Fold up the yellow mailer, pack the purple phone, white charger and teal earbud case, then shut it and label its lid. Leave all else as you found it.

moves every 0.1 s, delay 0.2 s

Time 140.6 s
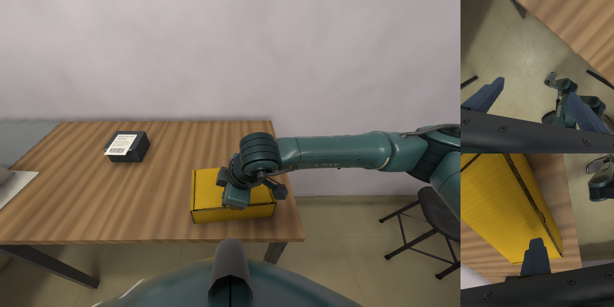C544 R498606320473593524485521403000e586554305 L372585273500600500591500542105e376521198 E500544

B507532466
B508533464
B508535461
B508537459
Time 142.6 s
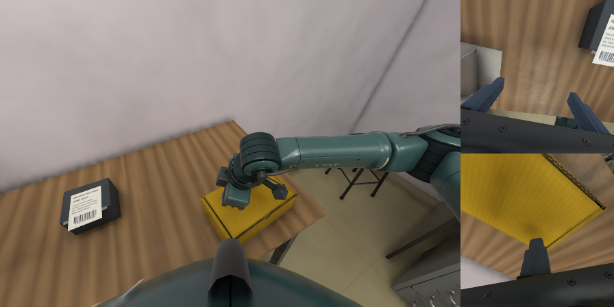C544 R498606320473593524485521403000e587554305 L372586273500600500591500542105e377521198 E500544

hold
hold
hold
hold
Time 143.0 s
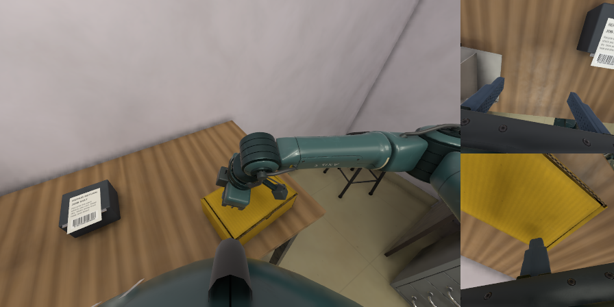C544 R498606320473593524485521403000e587554305 L372586273500600500591500542105e376521199 E500544

R486500495492511498510
R473501491484521496508
R465501489481525497500
R465501488480525499503
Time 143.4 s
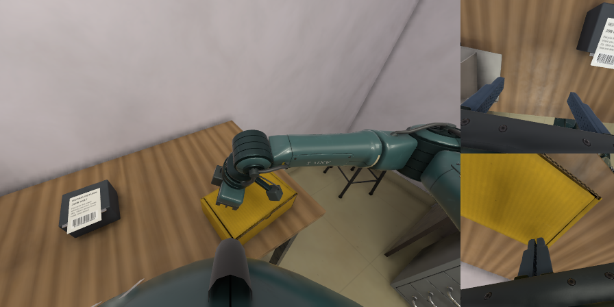C544 R494606319477595519475514404006e583555307 L372585273500600500591500542105e376521199 E500544

R466500488480525501500
R465501488480525502503
R464502488480524505500
R464501489480523507504
